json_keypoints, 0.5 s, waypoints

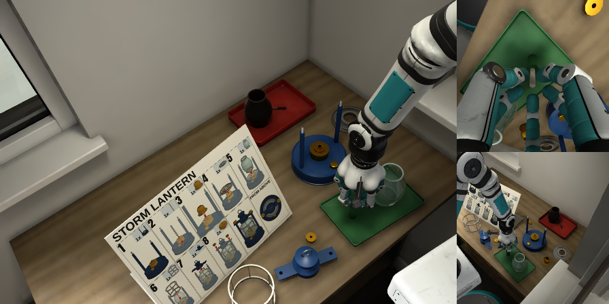R 416 51 106, 0 0 -100, 98 -18 0, 26, tips 0 -21 147, 20 -7 147, 12 17 147, -12 17 147, -20 -7 147. Base. Camera 8 520 1065, 58 -22 -78, -49 -86 -12
{"arm": {"points": [415.9, 50.3, 225.6, 392.7, 54.8, 105.6, 438.4, 46.5, 105.5], "thumb": [0.0, -21.5, 146.7], "index": [19.9, -6.8, 146.8], "middle": [12.4, 17.3, 146.8], "ring": [-12.4, 16.8, 146.6], "little": [-20.0, -6.8, 146.8]}, "base": [0.0, 0.0, 0.000]}

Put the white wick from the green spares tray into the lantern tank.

{"arm": {"points": [415.7, 50.3, 215.8, 393.7, 54.6, 95.9, 437.4, 46.7, 95.8], "thumb": [0.0, -19.5, 146.7], "index": [17.9, -5.8, 146.8], "middle": [11.4, 15.3, 146.8], "ring": [-11.4, 15.9, 146.6], "little": [-18.0, -5.8, 146.8]}, "base": [0.2, 0.0, 0.000]}
